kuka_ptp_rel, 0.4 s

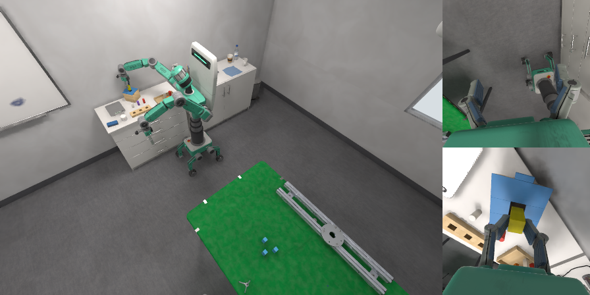R joints 148 58 14 64 -56 -83 36, 473 -709 181, 0 0 -100, -77 -63 0, 26. L joints 144 -4 5 78 0 -66 6, 580 228 219, 0 0 -100, 0 -100 0, 116. Torso joints 220. Base. Camera 738 1511 1582, -37 -50 -79, -82 57 3

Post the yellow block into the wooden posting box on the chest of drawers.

R: PTP_REL {A1 -2.56, A2 1.97, A3 0.51, A4 2.06, A5 -1.51, A6 3.59, A7 1.07}
R: GRIP(0.0)
